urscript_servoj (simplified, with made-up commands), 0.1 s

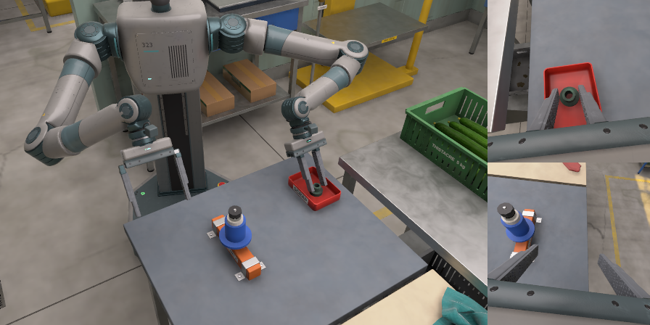R joints 71 20 -55 106 -133 98 48, 714 -35 182, 56 18 -81, 30 -95 0, 128. L joints 66 74 -79 129 -137 78 83, 566 449 38, 52 22 -82, 39 -92 0, 42. Torso joints 651. Base. Camera 1549 45 1049, -74 12 -66, 16 99 1
right: servoj([1.2307, 0.3480, -0.9635, 1.8430, -2.3262, 1.7191, 0.8409])
right: rq_move(0)
left: servoj([1.1601, 1.2988, -1.3864, 2.2467, -2.3923, 1.3656, 1.4427])
left: rq_move(172)
set_torso([0.651])
set_base([0.000, 0.000, 0.0000])

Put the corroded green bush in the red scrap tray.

left: servoj([1.2224, 1.3047, -1.3741, 2.2749, -2.3336, 1.4210, 1.4249])
left: rq_move(92)
set_base([0.000, 0.000, -0.0002])
